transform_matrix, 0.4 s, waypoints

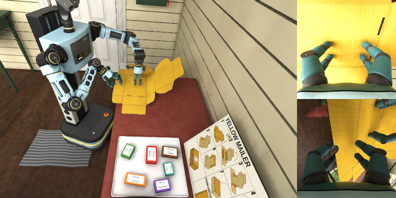R 346 24 795, 64 20 -74, 70 23 68, 42, tips 19 -30 131, 19 28 131, -19 29 131, -19 -29 131. L 467 124 797, 0 0 -100, -30 95 0, 71, tips 18 44 131, 19 -43 131, -19 -44 131, -19 44 131. Base. Camera 799 -848 1594, -17 70 -69, 95 30 8
right matrix: -0.306 0.701 0.644 0.346 0.952 0.227 0.205 0.024 -0.003 0.676 -0.737 0.795; gripper: 0.042; thumb: 0.019 -0.030 0.131; index: 0.019 0.028 0.131; middle: -0.019 0.029 0.131; ring: -0.019 -0.029 0.131
left matrix: -0.952 -0.305 -0.003 0.467 -0.305 0.952 0.001 0.124 0.003 0.002 -1.000 0.797; gripper: 0.071; thumb: 0.018 0.044 0.131; index: 0.019 -0.043 0.131; middle: -0.019 -0.044 0.131; ring: -0.019 0.044 0.131
base: 0.000 0.000 0.000

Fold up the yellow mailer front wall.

right matrix: -0.310 0.679 0.665 0.356 0.951 0.221 0.218 0.023 0.001 0.700 -0.714 0.838; gripper: 0.041; thumb: 0.019 -0.029 0.131
left matrix: -0.953 -0.302 0.003 0.468 -0.302 0.953 -0.009 0.125 0.000 -0.010 -1.000 0.788; gripper: 0.074; thumb: 0.018 0.043 0.132; index: 0.019 -0.047 0.131; middle: -0.019 -0.045 0.131; ring: -0.019 0.043 0.131
